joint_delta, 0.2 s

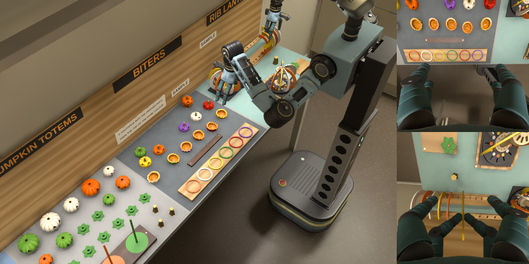R joints 101 39 -100 89 99 -87 -46, 522 -173 232, 1 0 -100, -9 100 0, 87, tips 19 -52 131, 19 51 131, -19 9 129, -19 -8 130. L joints -63 83 90 112 98 -116 107, 338 458 339, 0 0 -100, 0 -100 0, 112, tips 19 66 131, 19 -66 131, -19 -66 131, -19 66 131. Torso joints 737. Base. Camera -385 1499 1514, 44 -50 -75, -76 -64 -2

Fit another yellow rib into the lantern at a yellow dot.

R548535541637541447539499i500500500m500495498r500505498 L500501500500500500500500 B500500500
